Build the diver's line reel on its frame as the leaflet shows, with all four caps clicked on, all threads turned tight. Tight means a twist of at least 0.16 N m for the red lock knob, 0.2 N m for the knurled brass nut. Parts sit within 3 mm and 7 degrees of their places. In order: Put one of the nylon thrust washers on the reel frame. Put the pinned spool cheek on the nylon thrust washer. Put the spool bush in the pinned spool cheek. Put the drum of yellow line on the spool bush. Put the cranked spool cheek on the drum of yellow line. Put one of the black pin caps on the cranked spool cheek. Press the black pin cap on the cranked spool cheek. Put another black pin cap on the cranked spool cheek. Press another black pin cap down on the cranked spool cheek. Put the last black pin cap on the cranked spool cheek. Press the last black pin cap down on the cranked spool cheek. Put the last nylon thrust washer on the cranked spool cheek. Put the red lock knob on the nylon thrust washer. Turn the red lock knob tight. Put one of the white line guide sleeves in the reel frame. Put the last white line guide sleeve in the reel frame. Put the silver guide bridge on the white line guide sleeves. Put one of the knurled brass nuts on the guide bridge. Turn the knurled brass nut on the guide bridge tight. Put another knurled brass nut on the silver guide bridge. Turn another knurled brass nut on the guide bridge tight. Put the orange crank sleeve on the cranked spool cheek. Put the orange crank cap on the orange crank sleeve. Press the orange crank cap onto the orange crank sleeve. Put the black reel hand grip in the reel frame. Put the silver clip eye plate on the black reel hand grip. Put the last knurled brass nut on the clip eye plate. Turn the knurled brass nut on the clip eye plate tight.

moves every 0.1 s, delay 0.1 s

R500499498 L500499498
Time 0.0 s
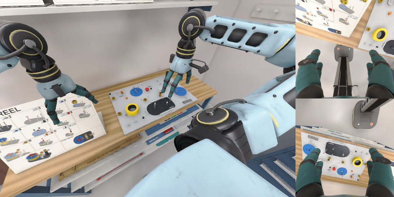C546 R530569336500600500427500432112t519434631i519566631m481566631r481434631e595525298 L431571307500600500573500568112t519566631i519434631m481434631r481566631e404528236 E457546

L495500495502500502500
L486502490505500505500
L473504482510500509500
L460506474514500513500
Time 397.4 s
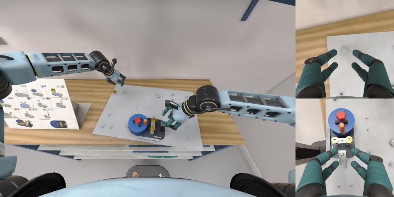C551 R523610306455589512522498598030t519477631i519523631m481523631r481477631e617552267 L450610372509591541598500479035t518526631i519474631m481474631r481526631e402535291 E500552

R565491523498527499500 L467535519500460500500
R566492524499528499500 L465538519501459501500
R563494523499527498500 L471535515501467501500
R559496520499525498500 L481528509501478501500
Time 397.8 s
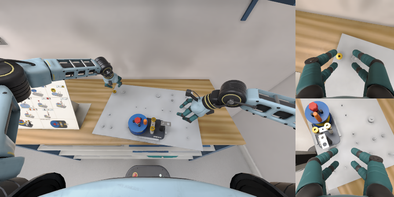C551 R545607314461589523551500586030t519477631i519523631m481523631r481477631e623551250 L438622379491591540598500522035t518526631i519474631m481474631r481526631e407542296 E500552

R546501515499519499500 L490518503501489500500
R532506510499513499500
R517508505499508499500 L498502499
R507505502
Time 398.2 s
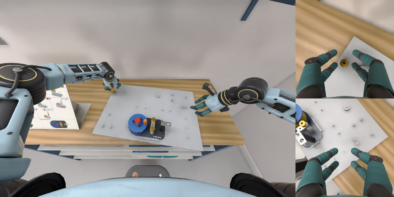C551 R564607321469590531572501570030t519477631i519523631m481523631r481477631e625551241 L433629381483591538591500541035t518526631i519474631m481474631r481526631e411547298 E500552

hold
hold
hold
hold
hold
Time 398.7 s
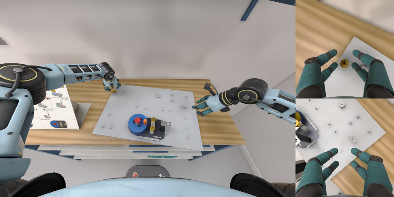C551 R565608321470590531573501568030t519477631i519523631m481523631r481477631e625551241 L433630381483591538591500541035t518526631i519474631m481474631r481526631e411547298 E500552

hold
L498499499
hold
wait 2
L499507498501499501500
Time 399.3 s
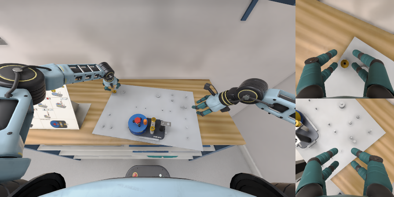C551 R565608321470590531573501568030t519477631i519523631m481523631r481477631e625551241 L433629382483591538591500541035t518526631i519474631m481474631r481526631e411547298 E500552

L499514498
L499517498
L499514498
L499509498
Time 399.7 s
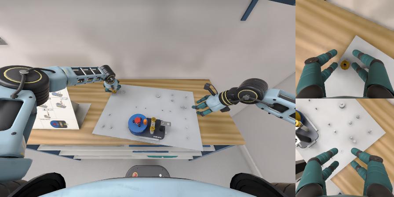C551 R565608321470590531573501568030t519477631i519523631m481523631r481477631e625551241 L433634381482590539591500542035t518526631i519474631m481474631r481526631e412549299 E500552

hold
hold
Lt500495500i500505500m500505500r500495500
hold
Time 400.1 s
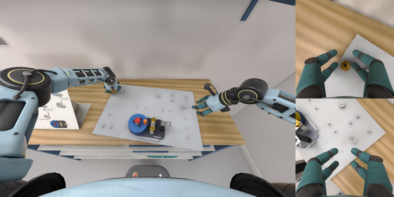C551 R565608321470590531573501568030t519477631i519523631m481523631r481477631e625551241 L433636381482590539591500542035t518526631i519474631m481474631r481526631e412550299 E500552

L500500499m500505500r500495500
Lt500495500i500504500m500505500r500495500
Li500504500m500505500r500495500
Lt500495500i500504500m500505500r500495500
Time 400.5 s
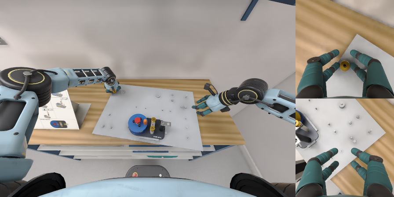C551 R565608321470590531573501568030t519477631i519523631m481523631r481477631e625551241 L433636381482590539591500542023t518519631i519480631m481480631r481520631e412550299 E500552

Lt500495500i500504500m500500499r500500499
Lt500495500i500504500m500500499r500500499
Lt500495500i500504500
Lt500495500i500504500
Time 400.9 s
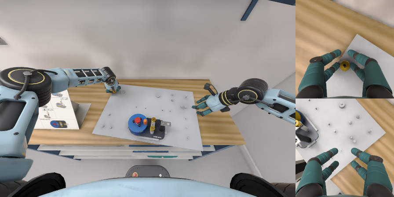C551 R565608321470590531573501568030t519477631i519523631m481523631r481477631e625551241 L433636381482590539591500542012t518513631i519484631m481480631r481520631e412550299 E500552

Lt500495500i500504500m500499500r500500501
Lt500495500i500504500r500500501
Lt500495500i500504500r500500501
L499499498500499500500t500496500i500504500r500500499
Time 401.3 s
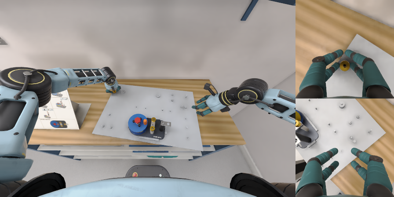C551 R565608321470590531573501568030t519477631i519523631m481523631r481477631e625551241 L433636381482590539591500542002t518507631i519489631m481479631r481521632e412550299 E500552

Li500504500r500500499
Li500505500
Lt500497498i500504498m500504499r500494498
Lt500499500i500505500m500504500r500495500
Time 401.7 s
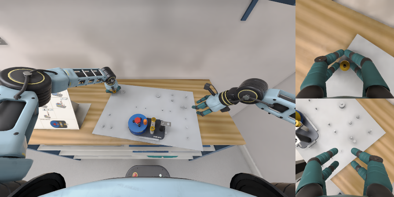C551 R565608321470590531573501568030t519477631i519523631m481523631r481477631e625551241 L433636381482590539591500542000t518505631i519492632m481479631r481521631e412550299 E500552

hold
Lt500498499i500505498m500503499r500498499
L500498499t500496498i500505497m500504499r500496499
L500493499
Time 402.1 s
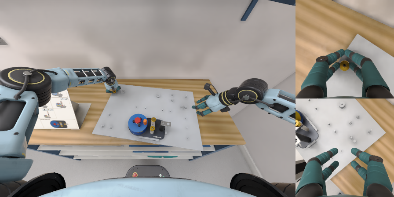C551 R565608321470590531573501568030t519477631i519523631m481523631r481477631e625551241 L433636381481590539591500542000t518506632i519493632m481480631r481519631e412550299 E500552

L500486499m500504499r500496499
L499480499
L499479499
L499485499
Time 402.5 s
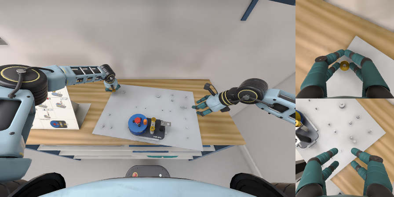C551 R565608321470590531573501568030t519477631i519523631m481523631r481477631e625551241 L433631381482590539591500542000t518505631i519493631m481481631r481519631e411548298 E500552

hold
hold
hold
hold
L507497491500494500500i500504498
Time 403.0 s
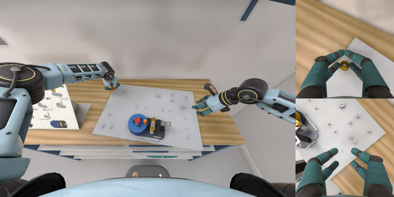C551 R565608321470590531573501568030t519477631i519523631m481523631r481477631e625551241 L433628381482590539591500542000t518505631i519493631m481481631r481519631e410546298 E500552

L516494482500486500500t500497499
L528490470500475500500
L538488461500465500500
L546486453500458500500
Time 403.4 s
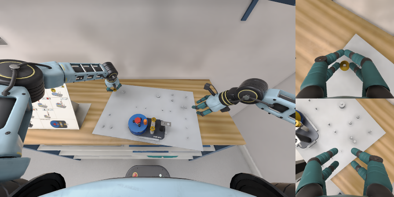C551 R565608321470590531573501568030t519477631i519523631m481523631r481477631e625551241 L438627376476590536583500555000t518505631i519492631m481481631r481519631e412544298 E500552

L551485448500454500500t500498499
L553484446500453500500
L554484445499452500500
L555484444499452500500i500504498
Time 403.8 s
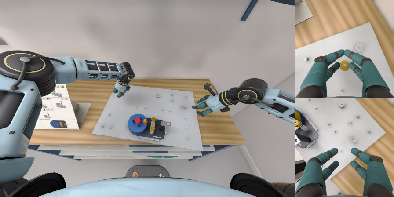C551 R565608321470590531573501568030t519477631i519523631m481523631r481477631e625551241 L454622359462590520544499590000t518505631i519492631m481481631r481519631e423540301 E500552

L555485444499452500500
L556485444499452500500
L556484444499452499500
L557484444499452499500
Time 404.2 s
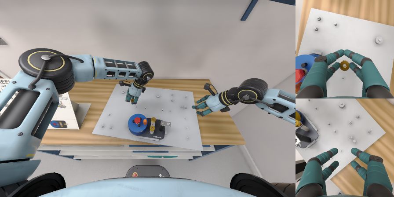C551 R565608321470590531573501568030t519477631i519523631m481523631r481477631e624551241 L474617339458591496487499599000t518505631i519492631m481481631r481519631e435540303 E500552

L557484444499452499500
L558485445499452500500
L558485446499453499500
L555487449499455499500
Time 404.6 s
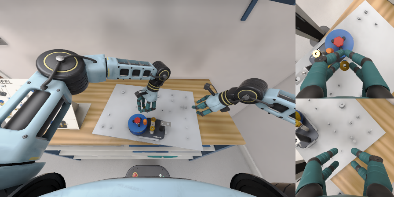C551 R565608321470590531573501568030t519477631i519523631m481523631r481477631e624551241 L494611319468591474434498575000t518505631i519492631m481481631r481519631e444541303 E500552

L550490454499459499500
L538497465499468499500
L525503476499479499500
L513505487499489499500t500499498
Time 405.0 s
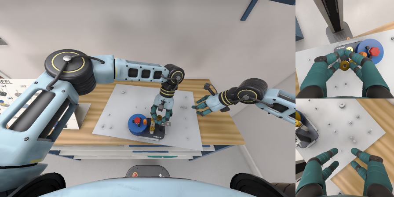C551 R565608322470590531573501568030t519477631i519523631m481523631r481477631e624551242 L514608302485591461405498532000t518505631i519492631m481481631r481519631e450540302 E500552

L505503494499495499500
hold
hold
Lt500498500
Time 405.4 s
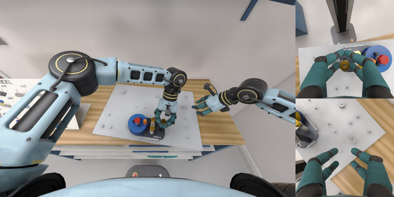C551 R565608322470590531573501568030t519477631i519523631m481523631r481477631e624551241 L516609300488591459403499526000t518506630i519493630m481481631r481519631e451541302 E500552

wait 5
L499500500
L499502502
L500503501
L500504500
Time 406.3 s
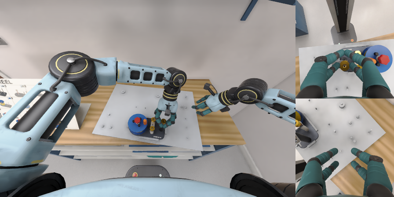C551 R565608322470590531573501568030t519477631i519523631m481523631r481477631e624551241 L516610300489591459403499525000t518506631i519493630m481481631r481519631e451541302 E500552

L499505499
L499505499
L499504499
hold
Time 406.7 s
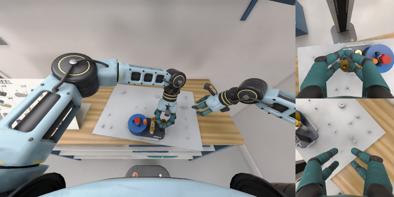C551 R565608322470590531573501568030t519477631i519523631m481523631r481477631e624551241 L517612300489591459403499525000t518506631i519493630m481481631r481519631e451542302 E500552

hold
hold
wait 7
L498500499500504500500
L497500500500523500500
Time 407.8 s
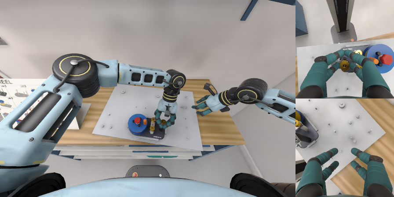C551 R565608322470590531573501568030t519477631i519523631m481523631r481477631e624551241 L517612300489591459403499526000t518506631i519493630m481481631r481519631e451543302 E500552

L495500501500545500500
L495500502500560500500
L495500503500565500500
L496499504501567500500
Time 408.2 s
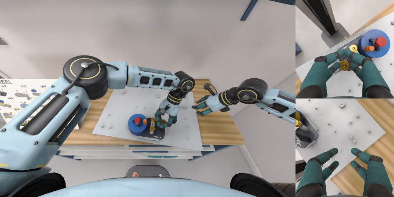C551 R565608322470590531573501568030t519477631i519523631m481523631r481477631e624551241 L515612301470591470430500572000t518506631i519493630m481481631r481519631e458543301 E500552

L496499504501568501500
L498500505501568501500
L499500505501567501500
L500500505501567500500
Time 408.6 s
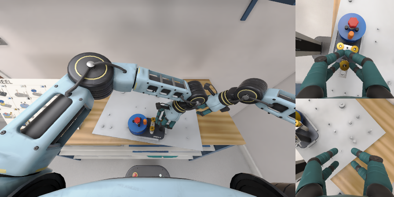C551 R565608322470590531573501568030t519477631i519523631m481523631r481477631e624551242 L514612304458591503506499600000t518506631i519493630m481480631r481519631e464540298 E500552

L501499505501567500500
L502499504500567500500
L503499503500566501500e479482502
L504500502500566501500
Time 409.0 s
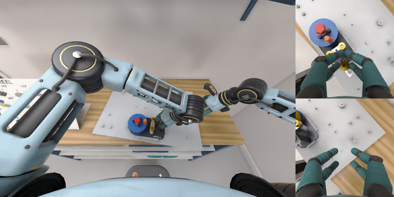C551 R565608322470590531573501568030t519477631i519523631m481523631r481477631e624551242 L515612307475591534578499562000t518506631i519493630m481480631r481519631e460534299 E500552

L505500501501566500500
L505500500500567500500
L505500499500567500500
L505500497500567500500e458494502
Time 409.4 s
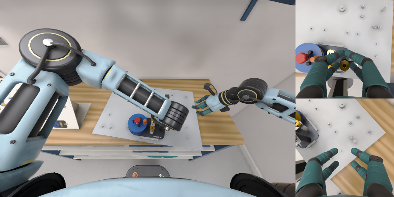C551 R565608322470590531573501568030t519477631i519523631m481523631r481477631e624551242 L518612308507590543599499485000t518506631i519493630m481480631r481519631e449529300 E500552

L504500496500567500500
L503499495500567500500
L502500494499567500500
L501500494499566499500
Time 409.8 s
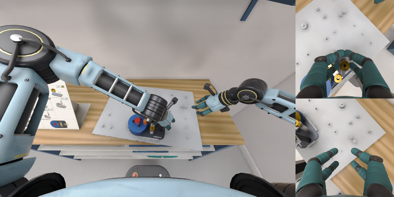C551 R565609322470590531573501568030t519477631i519523631m481523631r481477631e624551242 L521613305537591520546501411000t518506631i519493630m481480631r481519631e432528300 E500552

L500500494499566499500
L500499494499567499500
L499499494499567500500
L497499494498567500500
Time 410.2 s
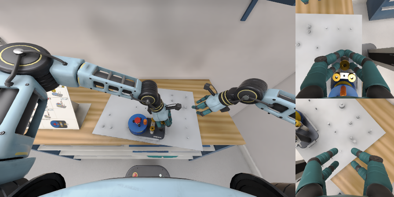C551 R565608322470590531573501568030t519477631i519523631m481523631r481477631e625551241 L521613303540591487466501406000t518506631i519493630m481481631r481519631e427540302 E500552

L496499494498564499500
L497499495498545499500
hold
hold
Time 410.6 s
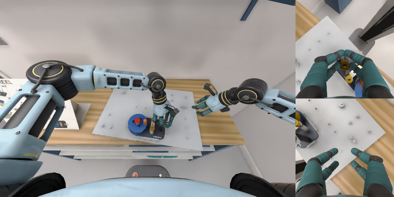C551 R565609322470590531573501568030t519477631i519523631m481523631r481477631e624551241 L520613301526590466420500440000t518506631i519493630m481481631r481520631e431548304 E500552

hold
hold
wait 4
Lt500501499i500499499m500502499r500497498
Lt500511501i500490501m500498500r500501500
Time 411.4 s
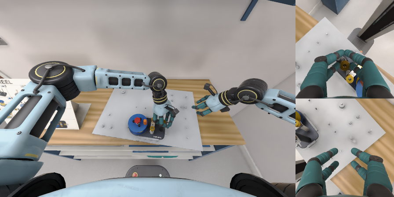C551 R565609321470590531573501568030t519477631i519523631m481523631r481477631e625551241 L520613301526590465419500441000t518506631i519493630m481481631r481519631e432548304 E500552

Lt500518501i500483501m500496500r500504500
Lt500517501i500484501m500495500r500504500
Lr500504500
Lm500498500r500502500
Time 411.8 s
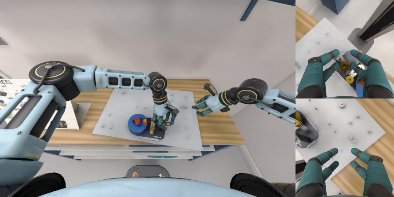C551 R565609322470590531573501568030t519477631i519523631m481523631r481477631e624551241 L520613301526590465419500441029t518523632i519478631m481477631r481523631e432548304 E500552

Lt500501500i500499500
hold
L499492499500498500500t500499500
L499482499500495500500t500495500i500504500m500503500r500496500
L499481500501479501500t500494500i500506500m500505500r500495500e487480497
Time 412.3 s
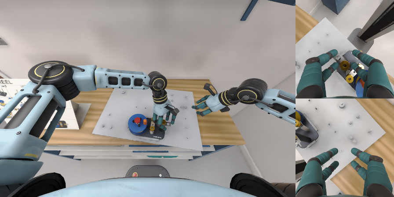C551 R565609322470590531573501568030t519477631i519523631m481523631r481477631e624551241 L520611301526590465420500440033t518525632i519476631m481476631r481524631e432548304 E500552

L500487501501460501500t500494500r500495500e482474495
L500494502501445501500t500494500i500506500m500505500r500495500
L500498502501438501500t500494500i500506500m500504500r500495500
L500499503500435501500t500494500i500506500m500504500r500495500
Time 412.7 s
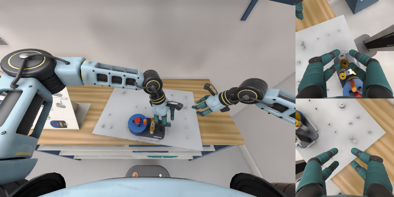C551 R565608322470590531573501568030t519477631i519523631m481523631r481477631e625551241 L521607302539591487467500406017t518516632i519483631m481482631r481517631e426536301 E500552

L500500503500434501500t500494500i500506500m500504500r500495500
L499499503499434501500t500494500i500506500m500504500r500495500e528454486
L498500503499433502500t500494500i500506500m500504500r500495500
L496500503499433501500t500494499i500506499m500504500r500495500
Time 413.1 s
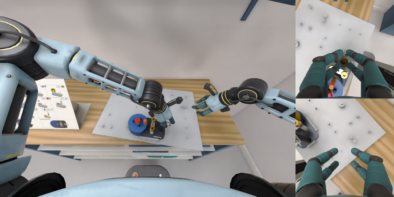C551 R565608322470590531573501568030t519477631i519523631m481523631r481477631e625551241 L521607304537592514536499407004t518510632i519489631m481486631r481512631e431524298 E500552

L495500503499433501500i500506499m500504500r500495500
L495500503499433501500i500505500m500504500r500495500
L495500502498433501500t500498500i500504500m500504500r500495500e542495492
L494500501498433500500m500504500e540499492
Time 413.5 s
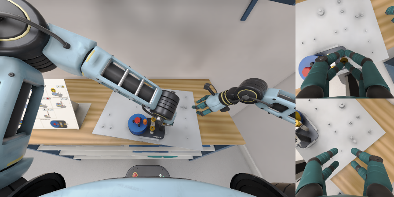C551 R565608322470590531573501568030t519477631i519523631m481523631r481477631e624551242 L519608307511593534596499473000t518506631i519493632m481491631r481506631e448516294 E500552

L494500499498433500500i500503499m500505500e535502493
L493500498498433500500t500497499i500505498m500502499r500497499e530507495
L494500496498434499500t500495498i500508497m500505498r500494498e525509497
L494500496498434498500i500507497m500504498e520510498
